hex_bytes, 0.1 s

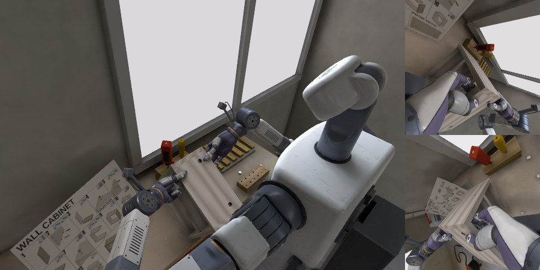R 31 693 699, -52 9 -85, -42 84 35, 10, tips 15 35 124, 22 60 125, 5 60 126, -13 58 122, -27 56 109. L -42 694 629, 75 -6 66, 32 -84 -44, 10, tips 16 -37 123, 24 -62 125, 7 -61 125, -10 -43 56, -22 -42 51. Base. Camera 1031, 2 64 77, 100 -4 0

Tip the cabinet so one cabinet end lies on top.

7E780780B80F8047F7FFF8008008008008008008008008008008008008008008007D880D7FF8198177F3FFF800800800800800800800800800800800800800800800800800800
